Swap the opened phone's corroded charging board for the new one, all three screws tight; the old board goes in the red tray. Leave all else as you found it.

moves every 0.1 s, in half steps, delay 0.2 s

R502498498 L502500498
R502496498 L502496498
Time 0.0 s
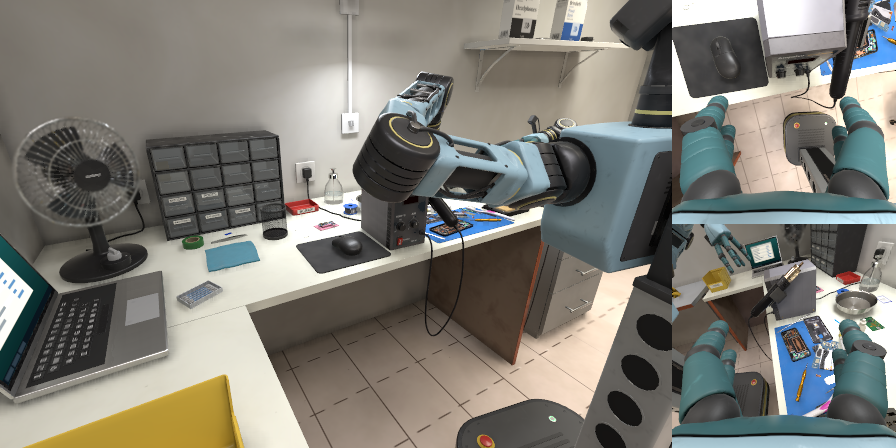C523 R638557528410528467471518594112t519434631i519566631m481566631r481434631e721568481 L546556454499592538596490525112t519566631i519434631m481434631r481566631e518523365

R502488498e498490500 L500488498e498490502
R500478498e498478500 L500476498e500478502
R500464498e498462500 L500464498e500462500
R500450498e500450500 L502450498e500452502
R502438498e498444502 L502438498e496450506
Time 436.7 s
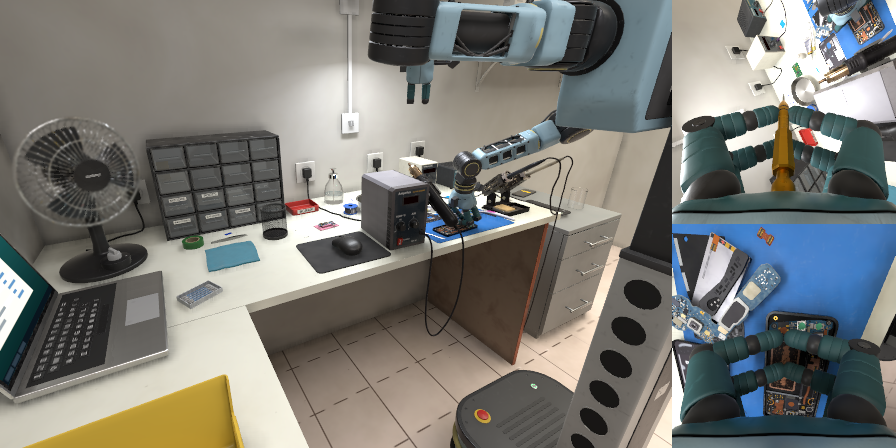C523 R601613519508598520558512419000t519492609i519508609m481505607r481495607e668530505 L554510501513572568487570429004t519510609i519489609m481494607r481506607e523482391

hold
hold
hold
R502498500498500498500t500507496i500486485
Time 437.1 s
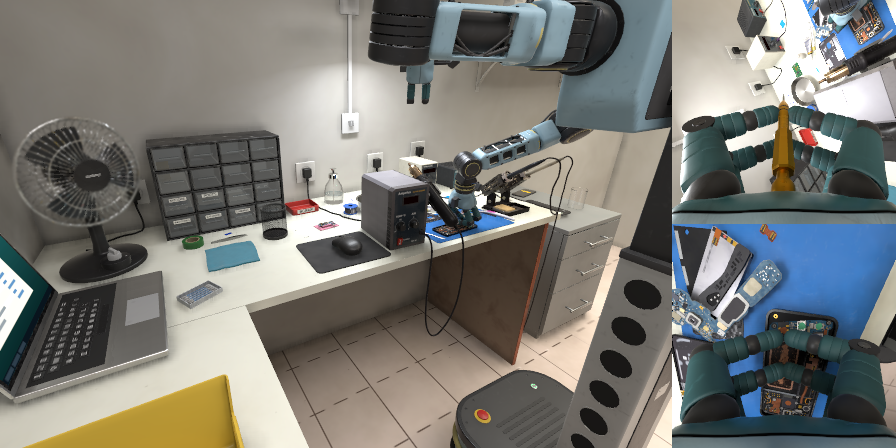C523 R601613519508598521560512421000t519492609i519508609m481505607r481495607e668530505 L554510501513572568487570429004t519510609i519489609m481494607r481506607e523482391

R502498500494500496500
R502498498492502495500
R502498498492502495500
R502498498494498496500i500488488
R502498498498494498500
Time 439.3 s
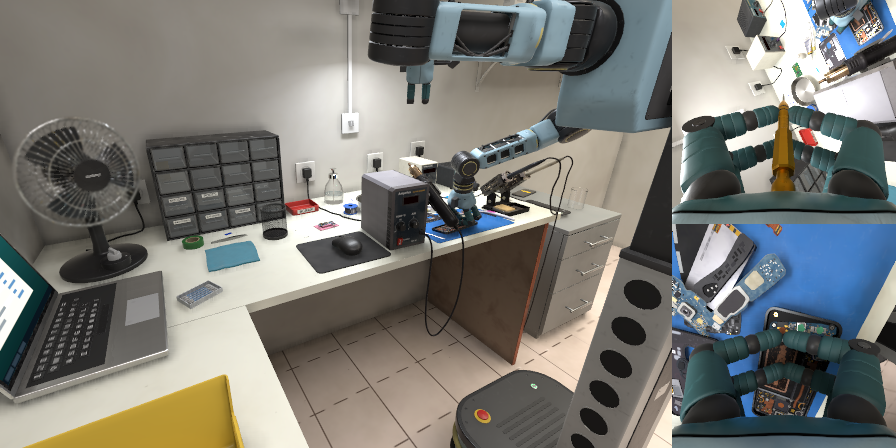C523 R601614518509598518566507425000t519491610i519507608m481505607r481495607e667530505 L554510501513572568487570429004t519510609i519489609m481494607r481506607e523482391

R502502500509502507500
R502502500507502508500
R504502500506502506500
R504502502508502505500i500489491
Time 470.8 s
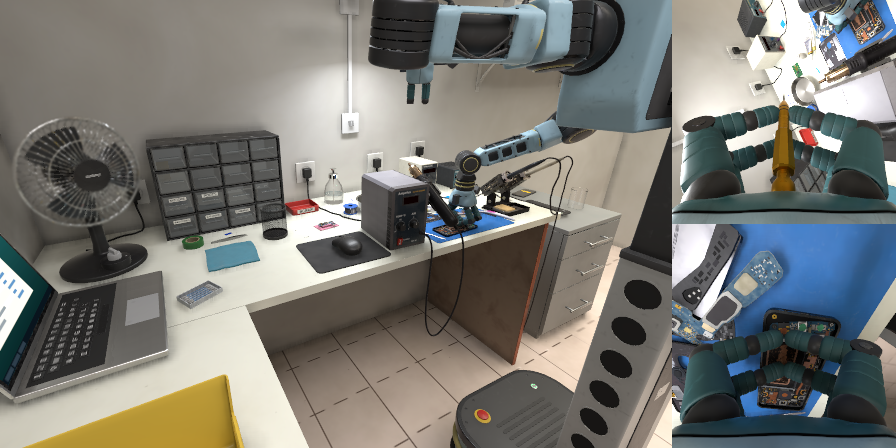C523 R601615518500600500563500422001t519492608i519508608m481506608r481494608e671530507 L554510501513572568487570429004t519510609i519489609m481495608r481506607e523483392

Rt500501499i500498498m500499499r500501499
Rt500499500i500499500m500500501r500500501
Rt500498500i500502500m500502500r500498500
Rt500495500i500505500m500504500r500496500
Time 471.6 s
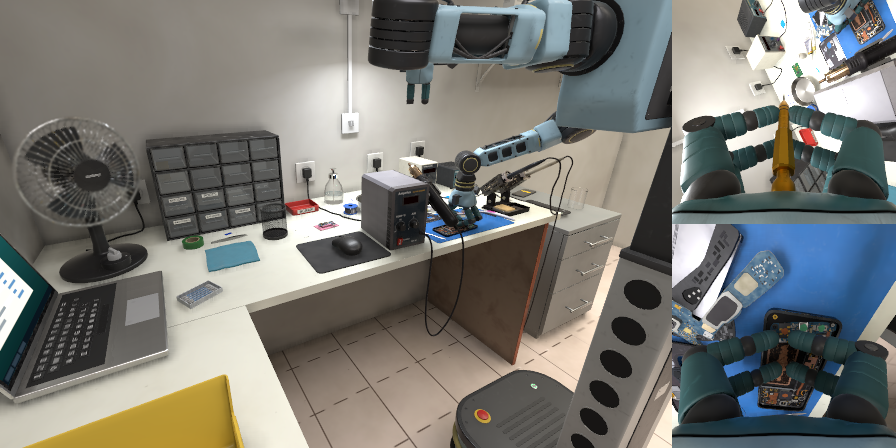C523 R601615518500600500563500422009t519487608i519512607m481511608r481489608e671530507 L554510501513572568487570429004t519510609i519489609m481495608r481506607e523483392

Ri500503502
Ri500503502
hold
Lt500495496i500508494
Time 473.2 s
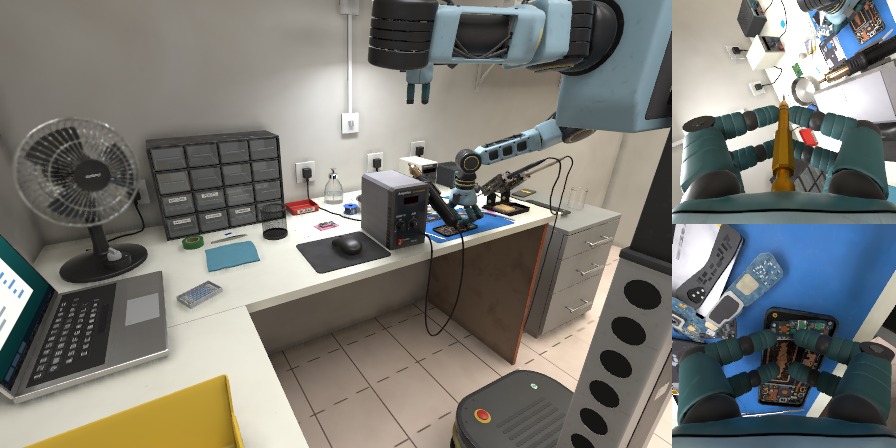C523 R601613518500600500563500422014t519486609i519516610m481512608r481488608e672530508 L554510501513572568487570429004t519510609i519489609m481495608r481506607e523483392

R504446500t500500501
R502458498
Rm500501501
hold
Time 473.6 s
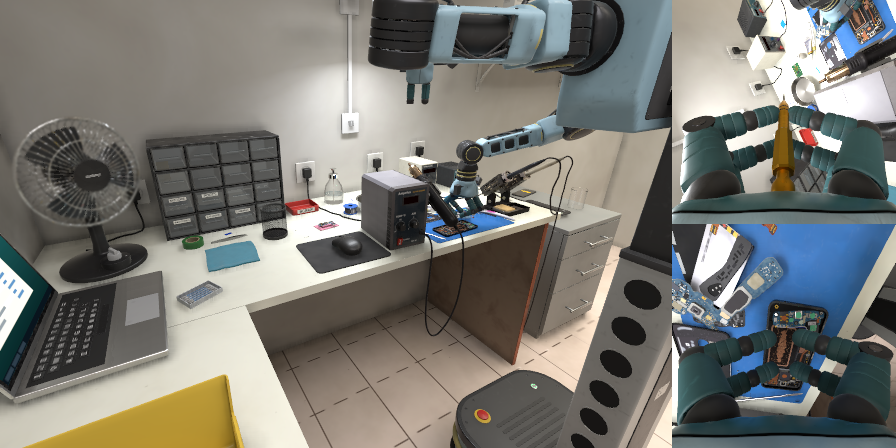C523 R601605518500600500563500422013t519486609i519515610m481513608r481487608e675528511 L554510501513572568487570429004t519510609i519489609m481495608r481506607e523483392

hold
hold
hold
R502456500
R504412502500502500500r500499501
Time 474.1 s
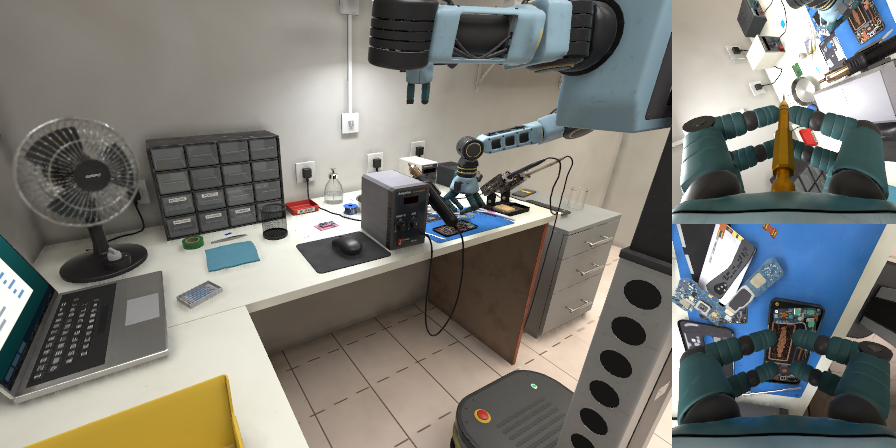C523 R601604518500600500563500422013t519486609i519515609m481514609r481486608e675528511 L554510501513572568487570429004t519510609i519489609m481495608r481506607e523483392

R513378509498512504500
R525368516497524508500
R544372527493544512500
R559376538491558519500
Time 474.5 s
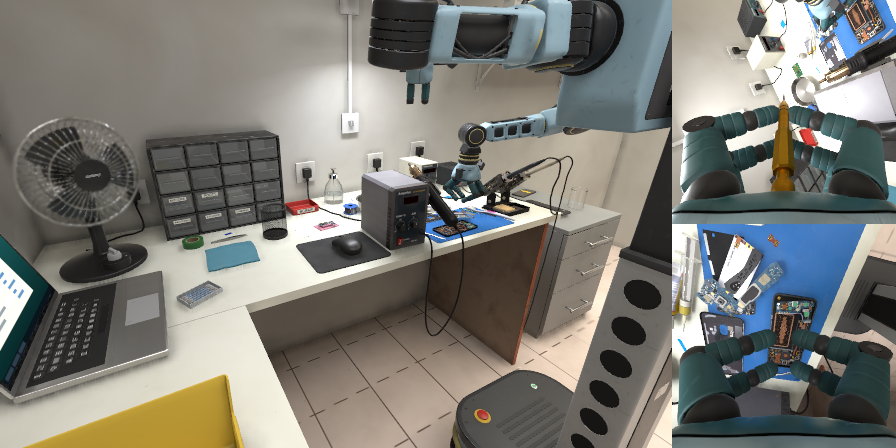C523 R602589519498600500559501419013t519486609i519515609m481514609r481486609e679524516 L554510501513572568487570429004t519510609i519489609m481495608r481506607e523483392

R567382546491570521500
R573384549491574523500
R573386549494576524500
R573386547494576524500
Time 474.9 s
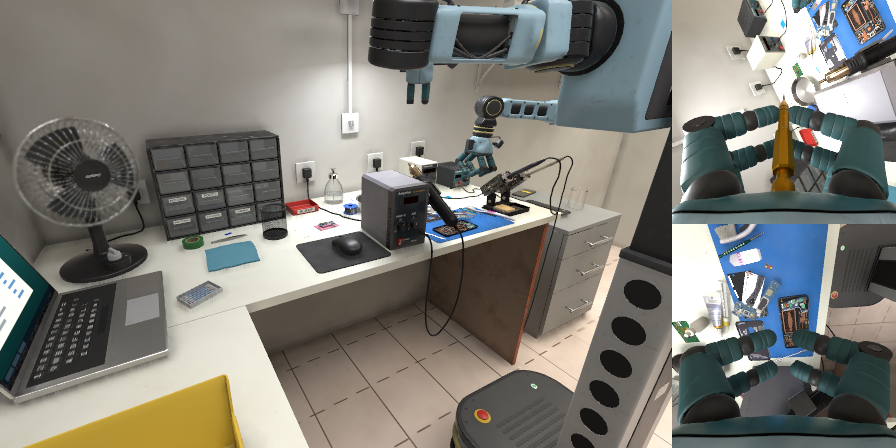C523 R611570525486599498529503404013t519486609i519515609m481514609r481486609e695521520 L554510501513572568487570429004t519510609i519489609m481495608r481506607e523483392

R573386547498576526500
R573386547500576526500
R573386547504578526500
R573386545506578524500e578454497
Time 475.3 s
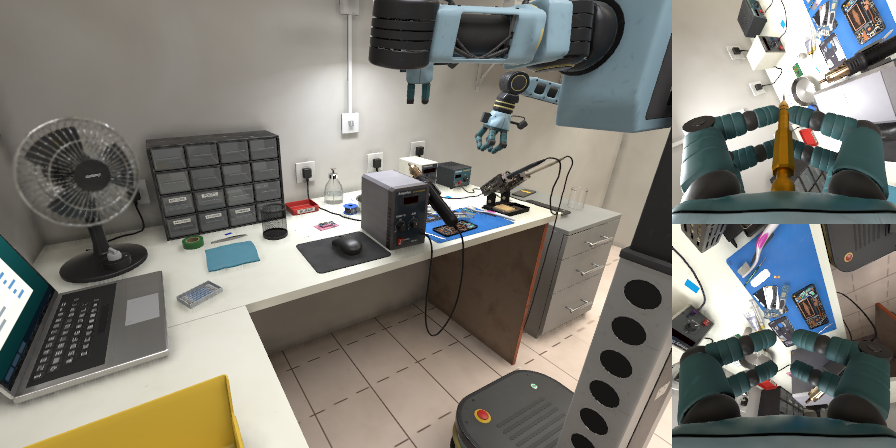C523 R622551533472596506487502401013t519486609i519515609m481514609r481486609e711517520 L554510501513572568487570429004t519510609i519489609m481495608r481506607e523483392

R571386545510578523500e568454496
R571386545511576521500
R569386544515576521500
R569386544517576519500
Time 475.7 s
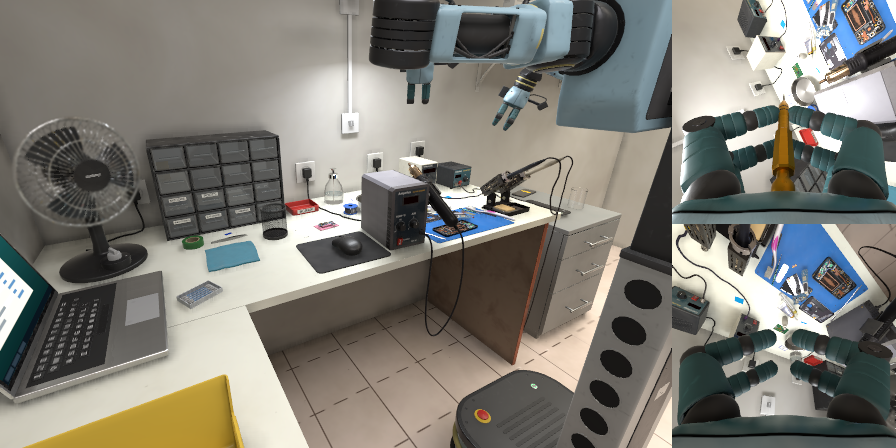C523 R631536540466592520452502412013t519486609i519515609m481514609r481486609e720512520 L554510501513572568487570429004t519510609i519489609m481495608r481506607e523483392

R569386544519578519500
R565392542517574519500
R548420531513554513500
R529454518509532507500
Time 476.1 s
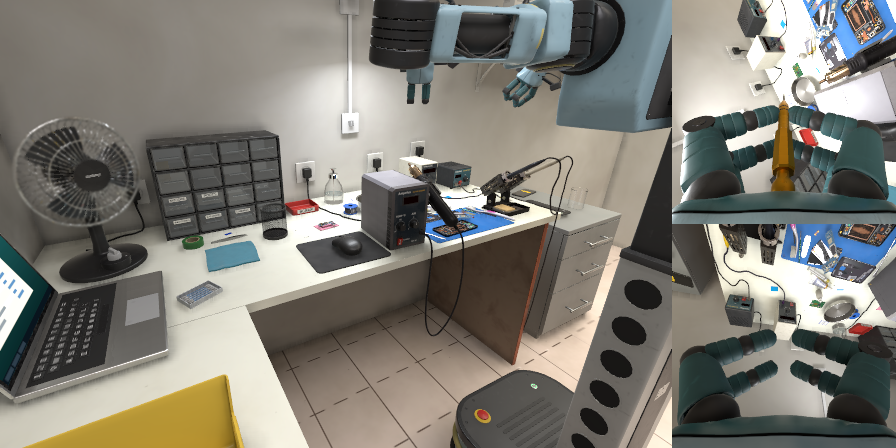C523 R642518547469585542421502439013t519486609i519515609m481514609r481486609e727506519 L554510501513572568487570429004t519510609i519489609m481495608r481506607e523483392

hold
hold
hold
hold
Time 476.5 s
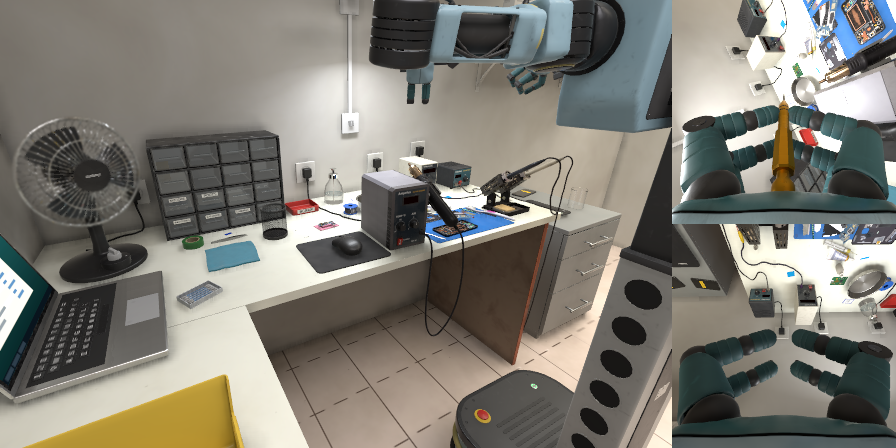C523 R647510551474582551411500455013t519486609i519515609m481514609r481486609e727502520 L554510501513572568487570429004t519510609i519489609m481495608r481506607e523483392

L537522508482504505500
L569548518465508510500
L596570526451512515500
L604578531445514516500
L602584529447512515500e513514674
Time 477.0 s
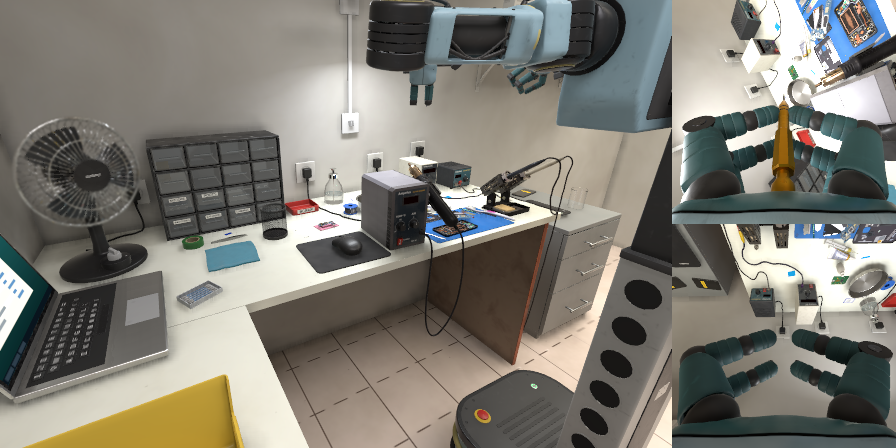C523 R647510550475582552411500455013t519486609i519515609m481514609r481486609e727502520 L558513502513577563484564425004t519510609i519489609m481495608r481506607e522484398

L598590526451512515500
L592598520459510513500
L587602518463510512500
L581606519467508510500
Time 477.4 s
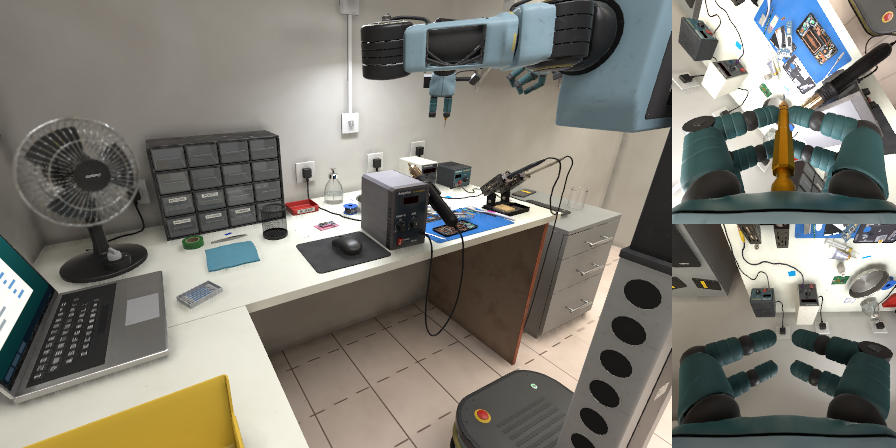C523 R647510551475582551411500455013t519486609i519515609m481514609r481486609e727502520 L575529507509594534473535410004t519510609i519489609m481495608r481506607e524488431

L580608521467508510500
L575610519470508508500
L571610517472508508500
L561608514478506505500
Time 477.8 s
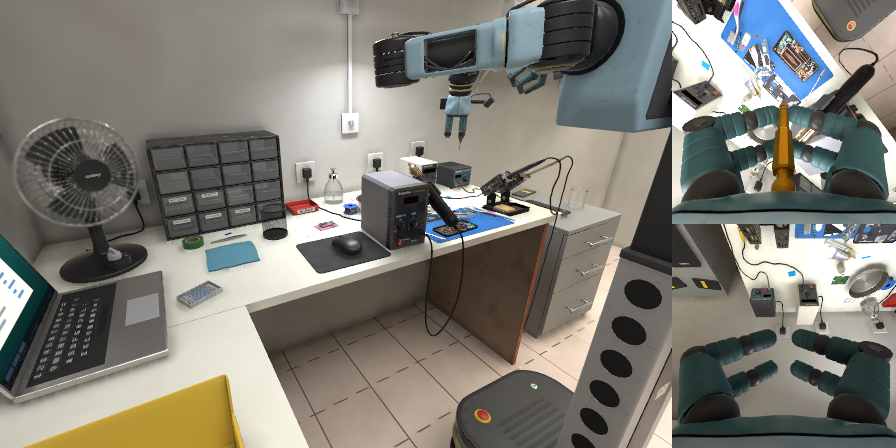C523 R647510551475582551411500455013t519486609i519515609m481514609r481486609e727502520 L588546510504599515468515407004t519510609i519489609m481495608r481506607e534493449

L549608511484504505500
L537604508490502503500
L526602504
L518600501
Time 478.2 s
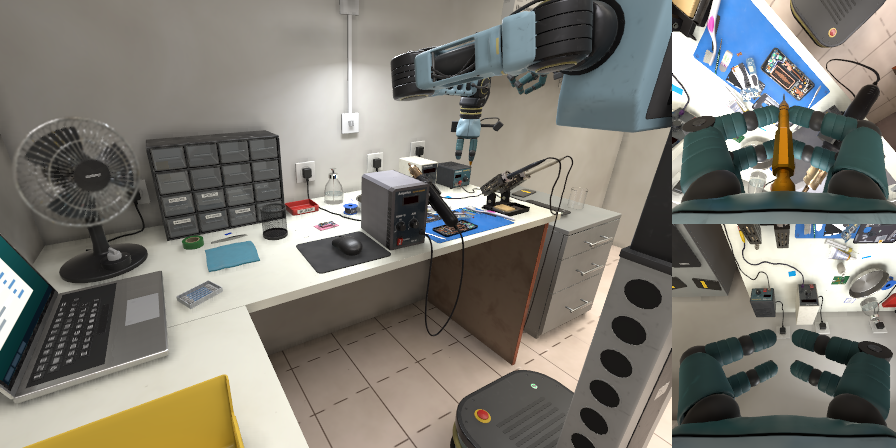C523 R647510551475582551411500455013t519486609i519515609m481514609r481486609e727502520 L598563512500600502464502407004t519510609i519489609m481495608r481506607e544500459

L514600501
L512600501
L512600501
L512598501
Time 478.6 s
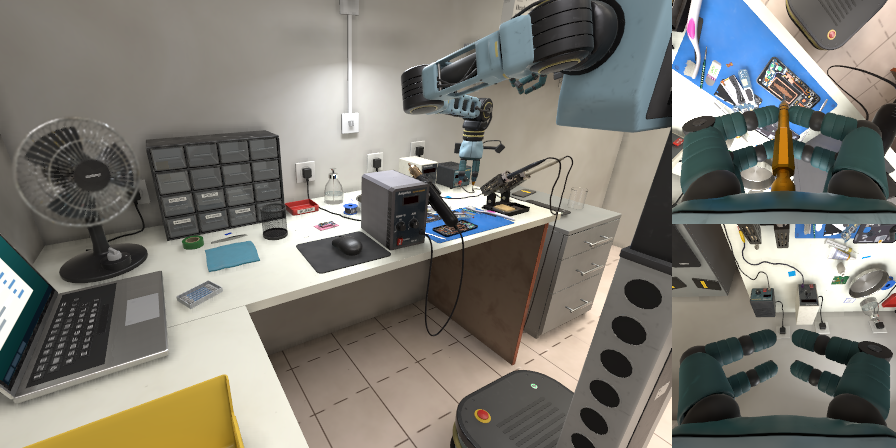C523 R647510551474582551411500455013t519486609i519515609m481514609r481486609e727502520 L601579513500600499464499407004t519510609i519489609m481495608r481506607e550508460

L510594499
L506568500
hold
hold
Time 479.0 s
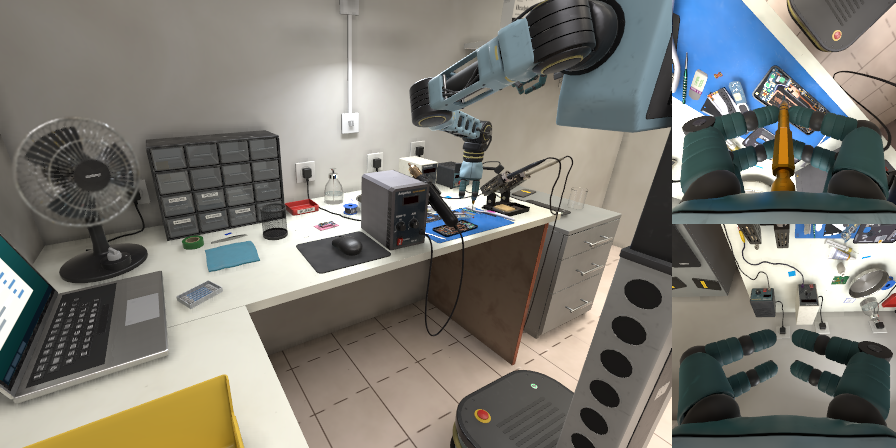C523 R647510551474582551411500455013t519486609i519515609m481514609r481486609e727502520 L603595514500600499464499407004t519510609i519489609m481495608r481506607e555514461

hold
hold
hold
L500510498t500496497i500507495m500504497r500495497
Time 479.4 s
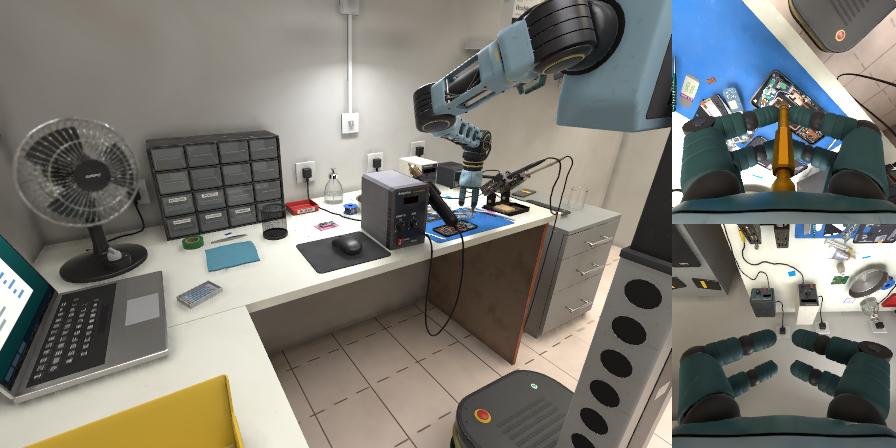C523 R647510551474582551411500455013t519486609i519515609m481514609r481486609e727502520 L604598514500600500464500407004t519510609i519489609m481495608r481506607e555515461

L500522498i500506495r500496497
L508528501t500496498i500506496m500503498r500496498
L518528507t500497498i500505496r500497498
L525522510
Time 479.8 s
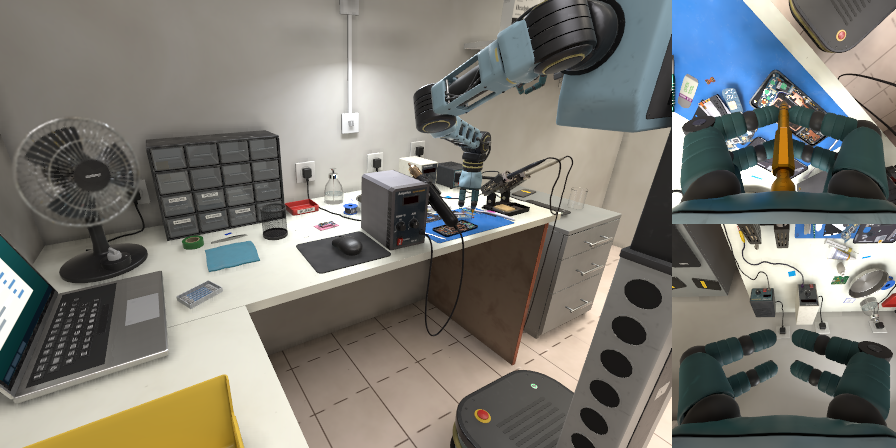C523 R647510551474582551411500455013t519486609i519515609m481514609r481486609e727502520 L604600514500600500464500407004t519510609i519489609m481494608r481506607e557516461

L525518510
L516510507m500503498
Lr500497498
hold
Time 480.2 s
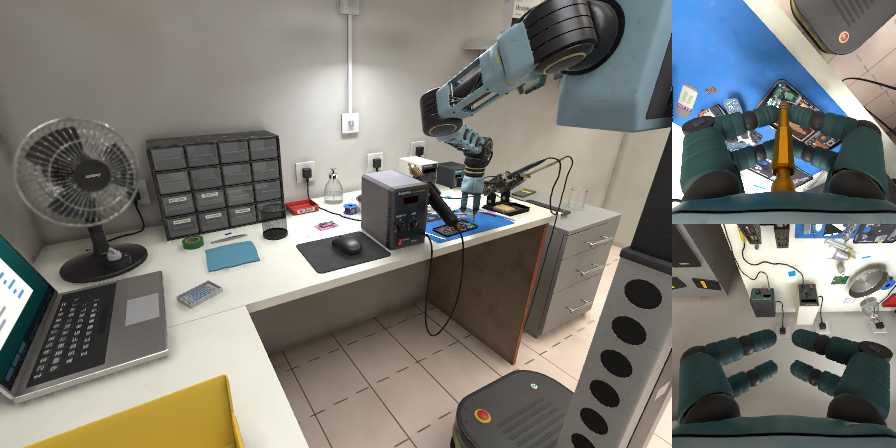C523 R647510551474582551411500455013t519486609i519515609m481514609r481486609e727502520 L607603515500600500464500407005t519510609i519489609m481494608r481506608e561518462

hold
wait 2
L502502496
L504504496
hold
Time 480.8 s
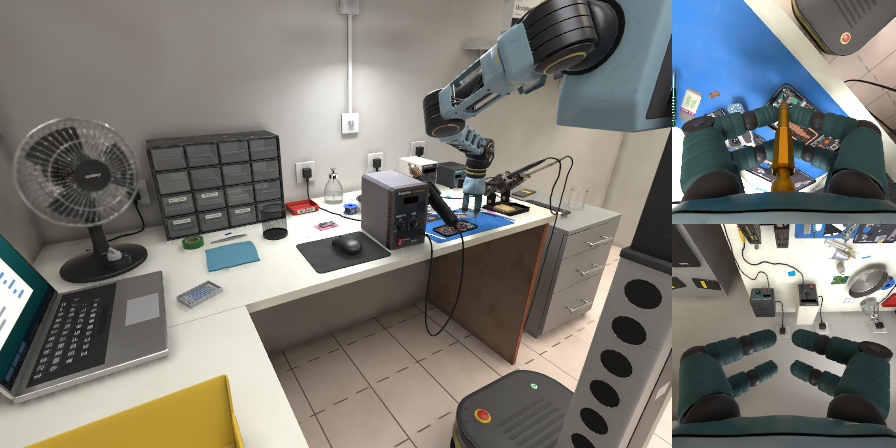C523 R647510551474582551411500455013t519486609i519515609m481514609r481486609e727502520 L608604516500600500464500407005t519510609i519489609m481494608r481506608e562518463

hold
L502500496
hold
hold
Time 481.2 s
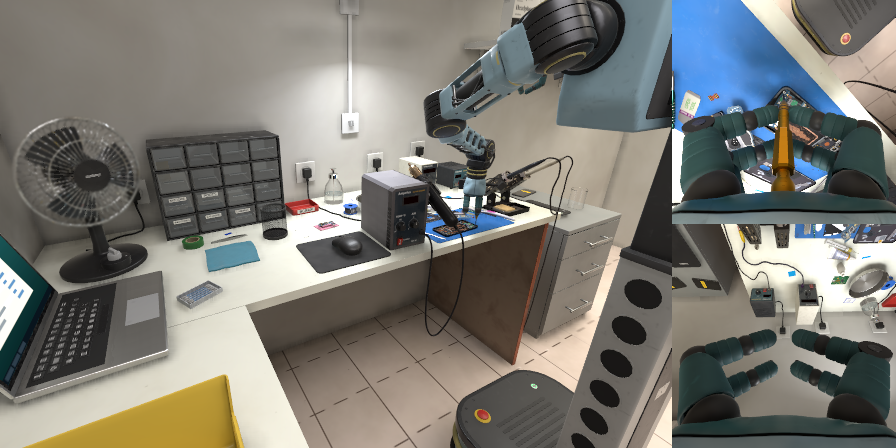C523 R647510551474582551411500455013t519486609i519515609m481514609r481486609e727502520 L608605516500600500464500407005t519510609i519489609m481494608r481506608e562518463

L500498498
hold
hold
hold
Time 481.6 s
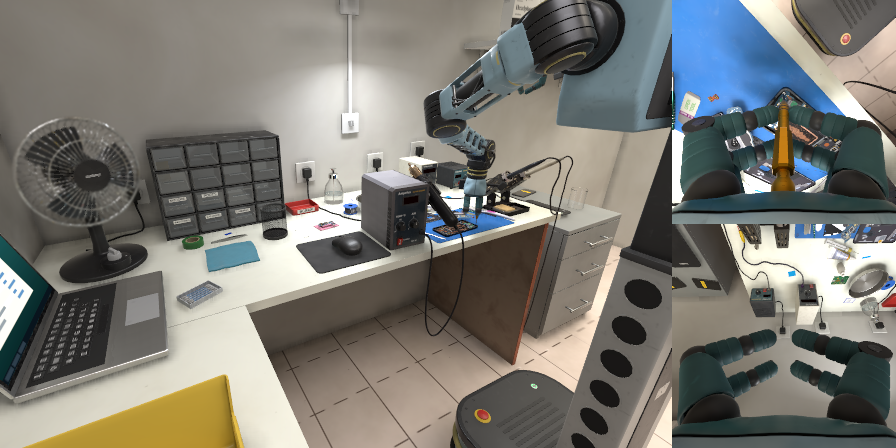C523 R647510551474582551411500455013t519486609i519515609m481514609r481486609e727502520 L608605516500600500464500407005t519510609i519489609m481494608r481506608e562518463

hold
L500500496
L500502496
L500504496
hold
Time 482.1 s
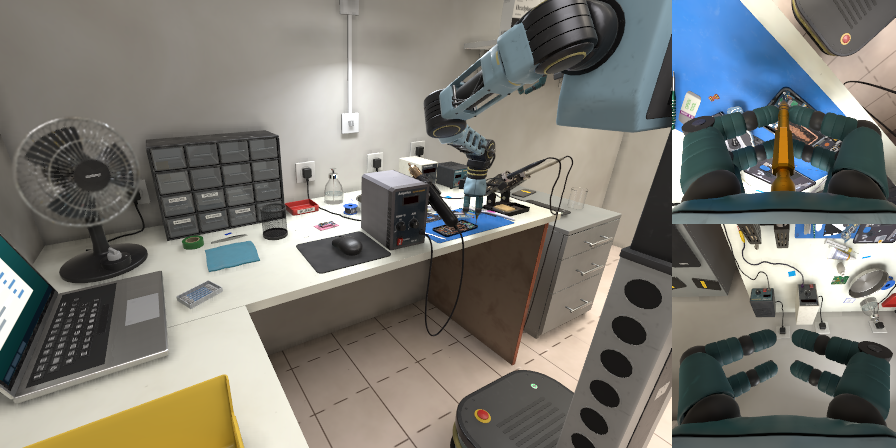C523 R647510551474582551411500455013t519486609i519515609m481514609r481486609e727502520 L609605516500600500464500407005t519510609i519489609m481494608r481506608e562518463

hold
hold
L497502490500458500500
L497502484500414500500t500495497i500507495m500505496r500495496
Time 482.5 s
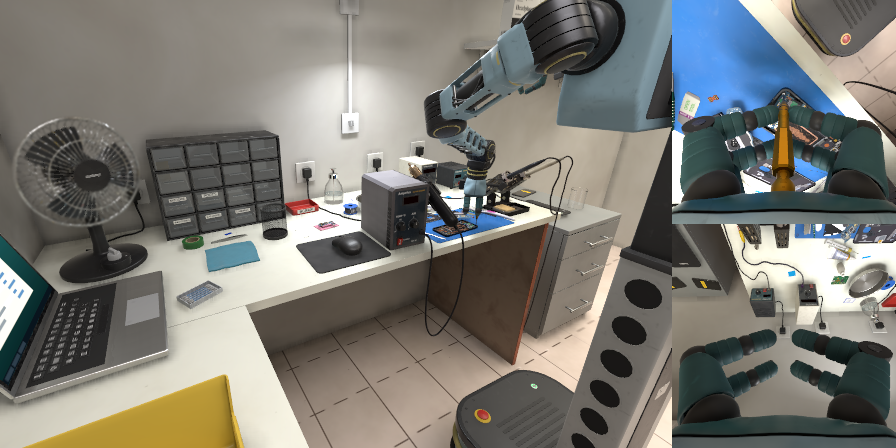C523 R647510551474582551411500455013t519486609i519515609m481514609r481486609e727502520 L609605516500600500464501407005t519510609i519489609m481494608r481506608e563518463

L498502476500376500500i500508495
L500502476500370500500m500506496r500494496
L503502480500400500500
hold
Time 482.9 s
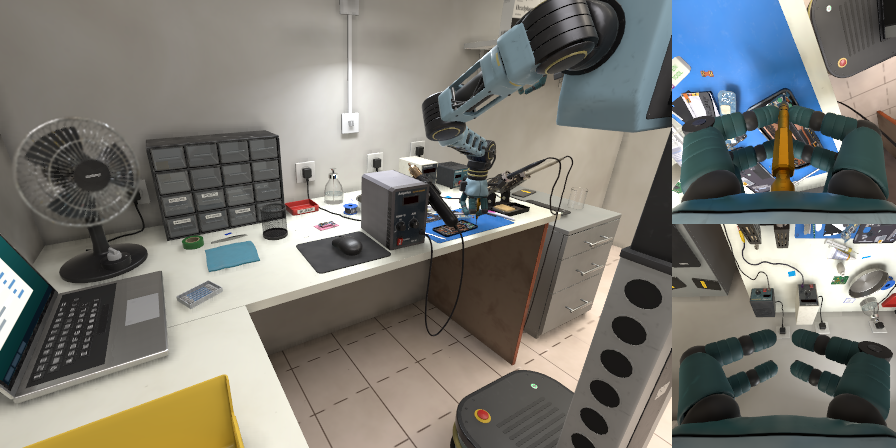C523 R647510551474582551411500455013t519486609i519515609m481514609r481486609e727502520 L608605513500600500516500401004t519510609i519489609m481494608r481506607e561520460

hold
hold
hold
hold
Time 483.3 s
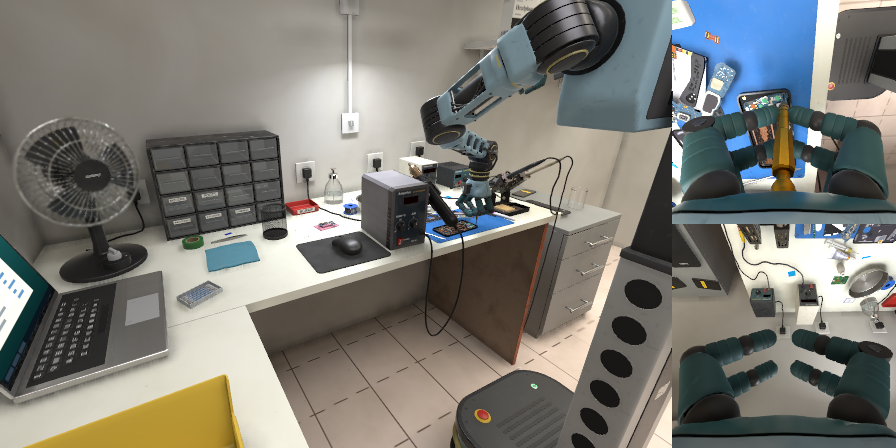C523 R647510551474582551411500455013t519486609i519515609m481514609r481486609e727502520 L609605512500600500539500408004t519510609i519489609m481495608r481506607e560522459

L503502492500456500500
L507502486500412500500e505524484
L513502483498376500500
L517502483500368500500
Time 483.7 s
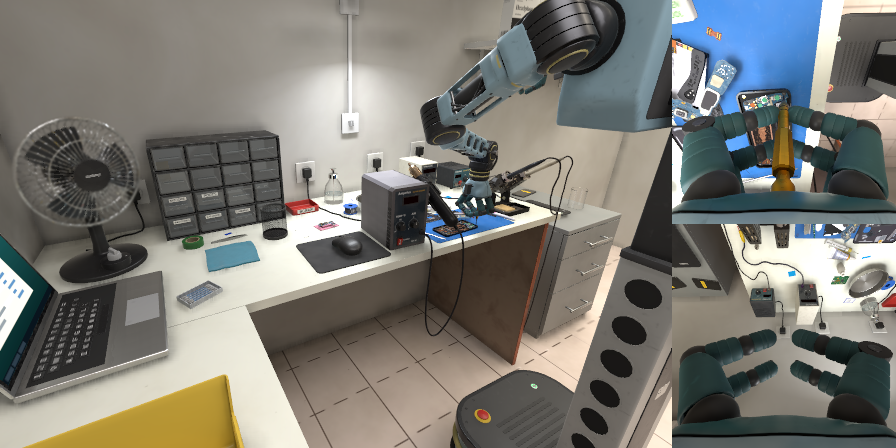C523 R647510551474582551411500455013t519486609i519515609m481514609r481486609e727502520 L609605511500600500555500416004t519510609i519489609m481494608r481506607e560523458

L513502487500400500500
L507502491500440500500
hold
hold
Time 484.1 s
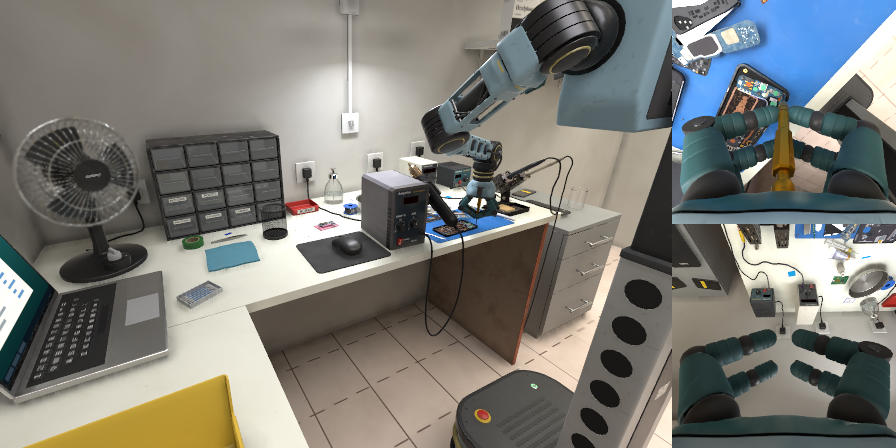C523 R647510551474582551411500455013t519486609i519515609m481514609r481486609e727502520 L611605509500600500592500460004t519510609i519489609m481495608r481506607e562527456

hold
hold
hold
L508502495500456500500
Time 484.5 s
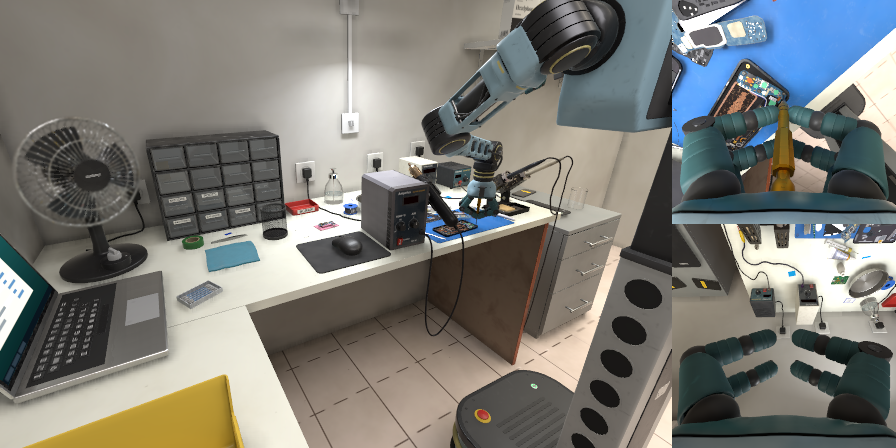C523 R647510551474582551411500455013t519486609i519515609m481514609r481486609e727502520 L611605509501600500593500464004t519510609i519489609m481495608r481506607e562527456

L514502495500414500500
L520502497500376500500
L522502499500370500500
L516502499500400500500
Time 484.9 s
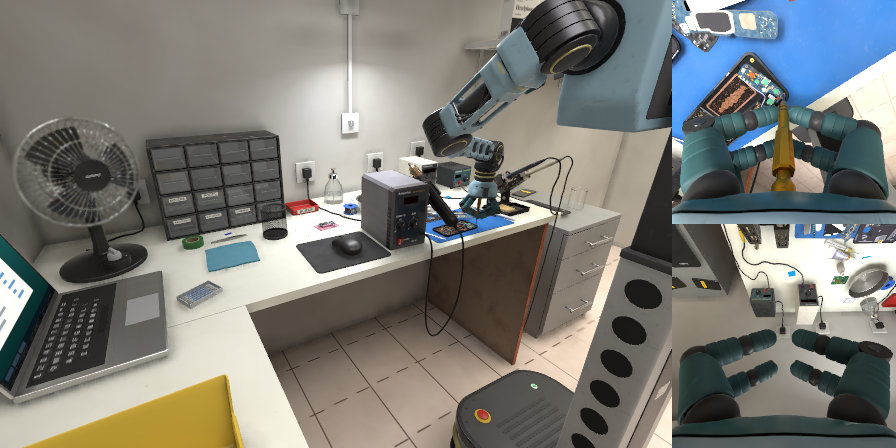C523 R647510551474582551411500455013t519486609i519515609m481514609r481486609e727502520 L613605509500600500600500497004t519510609i519489609m481495608r481506607e563529455

hold
hold
hold
L500502496498496500500
